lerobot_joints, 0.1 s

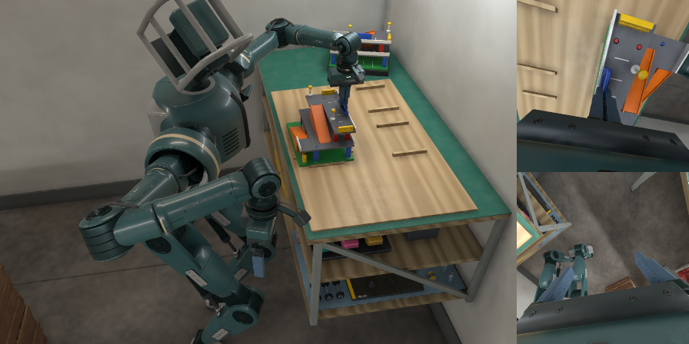R joints 27 108 -6 125 -64 98 -148, 287 -385 257, 0 0 -100, 0 -100 0, 110. L joints 89 73 -78 110 -87 101 147, 405 359 172, 0 1 -100, -94 -34 0, 3. Torso joints 346. Base. Camera 446 -1041 1071, -18 73 -66, 98 21 -4
{"right_j1.pos": 26.6, "right_j2.pos": 108.0, "right_j3.pos": -5.6, "right_j4.pos": 124.8, "right_j5.pos": -64.0, "right_j6.pos": 98.0, "right_j7.pos": -148.5, "right_grip.pos": 100, "left_j1.pos": 89.1, "left_j2.pos": 73.1, "left_j3.pos": -78.1, "left_j4.pos": 110.1, "left_j5.pos": -86.7, "left_j6.pos": 100.8, "left_j7.pos": 147.0, "left_grip.pos": 3, "t1.pos": 346.5, "forward.pos": 0.0, "left.pos": 0.0, "turn_left.pos": 0.0}

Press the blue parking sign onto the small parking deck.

{"right_j1.pos": 26.6, "right_j2.pos": 108.0, "right_j3.pos": -5.6, "right_j4.pos": 124.8, "right_j5.pos": -64.0, "right_j6.pos": 98.0, "right_j7.pos": -148.5, "right_grip.pos": 100, "left_j1.pos": 89.0, "left_j2.pos": 73.3, "left_j3.pos": -78.2, "left_j4.pos": 110.0, "left_j5.pos": -86.8, "left_j6.pos": 100.7, "left_j7.pos": 146.8, "left_grip.pos": 0, "t1.pos": 346.5, "forward.pos": 0.0, "left.pos": -0.1, "turn_left.pos": 0.0}
